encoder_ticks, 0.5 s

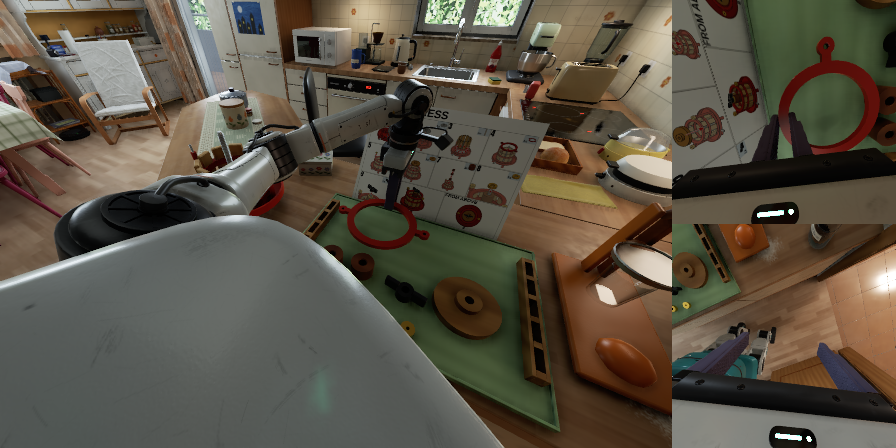R joints -12 130 47 106 137 -102 43, 330 -280 347, 0 0 -100, 0 -100 0, 128. L joints 64 55 -49 81 -109 106 -40, 510 414 70, 0 0 -100, -85 -52 -1, 19. Torso joints 398. Base. Head 58 44. Camera 114 70 471, 38 61 -69, 85 -53 0
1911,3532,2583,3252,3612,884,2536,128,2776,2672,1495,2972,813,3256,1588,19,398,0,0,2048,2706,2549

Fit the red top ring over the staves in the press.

1911,3530,2582,3255,3610,886,2537,128,2778,2902,1489,3200,984,3263,1674,8,399,0,0,2048,2705,2549
